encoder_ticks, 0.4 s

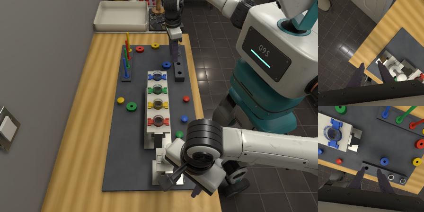R joints 107 75 -95 125 -75 99 -120, 326 -314 142, -10 2 -99, -16 -99 0, 46. L joints 120 36 -119 73 -64 88 59, 548 268 195, 0 0 -100, 47 -88 0, 50. Torso joints 391. Base. Camera 691 401 777, -23 -57 -79, -93 36 2
3262,2901,963,3469,1194,3176,685,46,3412,2453,694,2882,1321,3045,2719,50,391,0,0,2048

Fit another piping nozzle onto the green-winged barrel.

3217,3113,955,3514,1124,3207,481,46,3412,2453,694,2882,1320,3045,2719,50,391,0,0,2048
